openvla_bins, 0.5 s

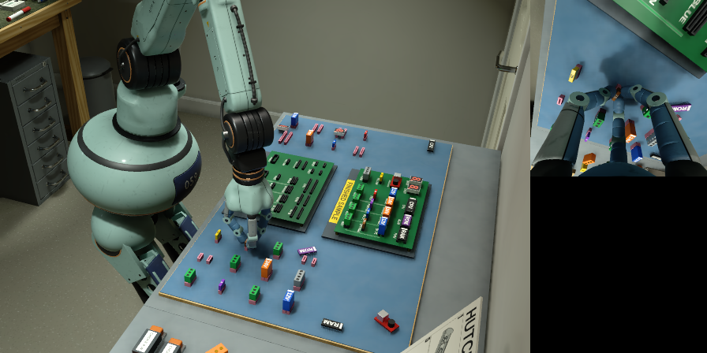R -32 124 1218, 0 82 57, 94 20 -29, 9, tips 0 -13 147, 11 6 147, -10 6 147. Base. Camera 1684, 1 -83 -56

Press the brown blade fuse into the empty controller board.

129 113 123 129 125 129 0 128 132 126 125 126 127 129 127 128 128 128 128
